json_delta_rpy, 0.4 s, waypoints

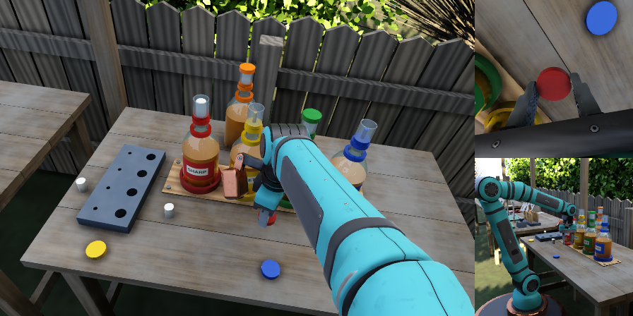R 390 -36 81, 0 0 -100, -79 62 0, 42. Camera -23 169 691, 70 -19 -69, -18 -98 9

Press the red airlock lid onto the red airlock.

{"arm": {"position": {"x": 68.2, "y": 47.1, "z": 150.4}, "rotation": {"roll": 0.2, "pitch": 0.0, "yaw": 0.0}, "grip": 0.28}}
